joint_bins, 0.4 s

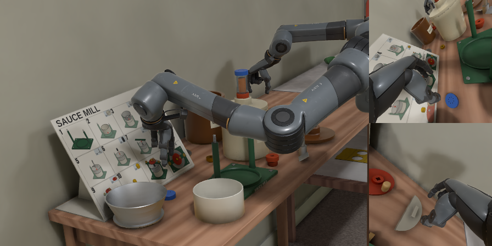R joints 46 73 -44 83 -119 55 -154, 656 -355 106, 3 -10 -99, 100 -7 4, 35, tips 17 11 123, 27 81 124, 6 43 75, -13 40 67. L joints 24 60 -3 85 92 -85 -55, 574 414 112, 3 0 -100, -46 89 -2, 57, tips 17 -10 124, 27 -83 125, 6 -84 124, -13 -40 67. Torso joints 617. Camera -325 1615 660, 54 -79 -29, -84 -54 -9

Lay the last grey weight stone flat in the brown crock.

123 121 123 123 120 118 132 92 128 128 128 128 128 128 128 128 128 128 128 128 128 128 128 129 128 128 128 152 128 128 128 128 128 128 128 128 128 128 128 128 128
